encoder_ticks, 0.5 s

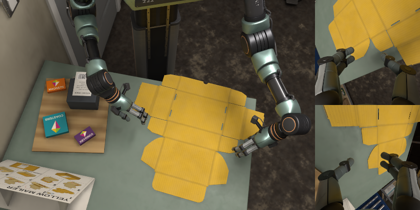R joints -30 9 119 34 -70 -60, 322 -169 104, 29 43 -86, 42 75 52, 62, tips 0 -41 145, 12 39 146, -12 39 146. L joints 23 10 67 39 -98 -62, 516 200 122, -10 -50 -86, -51 77 -39, 61, tips 0 39 146, 12 -39 146, -12 -39 146. Torso joints 881. Base. Camera 843 -203 1278, -43 10 -90, 20 98 1
1707,2154,3402,2430,1252,1363,62,0,-41,145,12,39,146,-12,39,146,2313,2157,2808,2486,935,1338,61,0,39,146,12,-39,146,-12,-39,146,881,0,0,2048

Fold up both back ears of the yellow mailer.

1662,2043,3343,2425,1364,1302,45,0,-32,145,12,30,146,-12,30,146,2282,2208,2717,2599,1013,890,44,0,30,146,12,-30,147,-12,-30,147,881,0,0,2048
